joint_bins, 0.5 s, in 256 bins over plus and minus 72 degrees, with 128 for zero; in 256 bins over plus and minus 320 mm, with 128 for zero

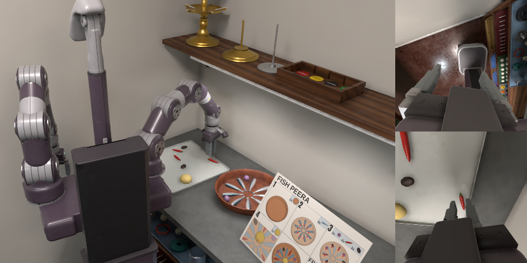R joints 58 49 23 64 0 43 -86, 320 -608 59, 0 0 -100, 46 -89 0, 24. L joints -14 2 34 126 1 18 -2, 293 128 136, -1 0 -100, -26 -97 0, 94. Torso joints 737. Base. Camera -1173 247 1118, 78 -40 -48, -45 -89 3

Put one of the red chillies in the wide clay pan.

128 131 128 126 129 127 126 56 128 128 128 128 128 128 128 255 128 128 128 128
